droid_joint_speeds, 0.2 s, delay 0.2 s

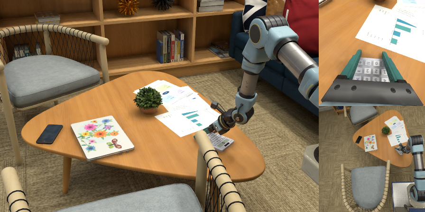R joints 89 66 -1 104 143 40 10, 255 -768 17, 38 -63 -68, -86 -52 0, 60. Torso joints 360. Camera 854 449 863, -28 -84 -47, -95 32 0

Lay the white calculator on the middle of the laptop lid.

[0.24, -0.05, -0.03, 0.15, -0.80, 0.14, 0.01, 0.25, 0.000]
